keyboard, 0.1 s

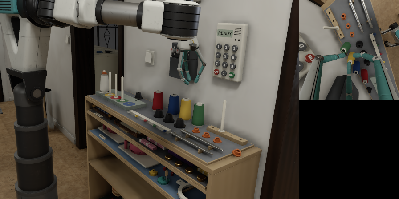R 186 251 1171, 17 97 17, -93 10 36, 29, tips 0 -21 199, 17 10 199, -18 10 200. Base. Camera 477, 1 28 96, 100 -3 0

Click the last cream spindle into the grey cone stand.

> d19 s15 e1
